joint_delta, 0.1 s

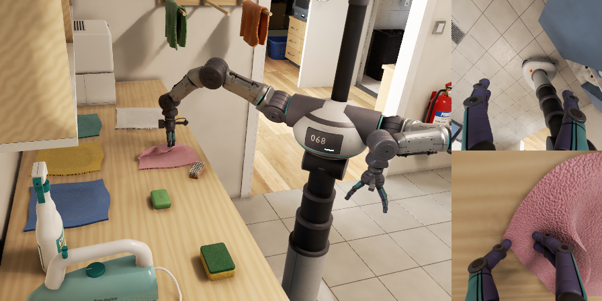R joints 151 58 -71 74 18 -46 -138, 82 -573 13, 1 1 -100, 70 71 2, 25, tips 0 -24 96, 8 12 97, -8 13 96. L joints 130 51 60 123 112 80 -26, 276 172 130, 0 0 -100, 0 -100 0, 83, tips 0 50 96, 8 -49 97, -8 -49 97. Torso joints 332. Camera 1260 205 740, -80 -37 -47, -45 89 6

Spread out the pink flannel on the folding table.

R496510506495498502500475t500522492i500485493m500486494 L500498501499501500501500
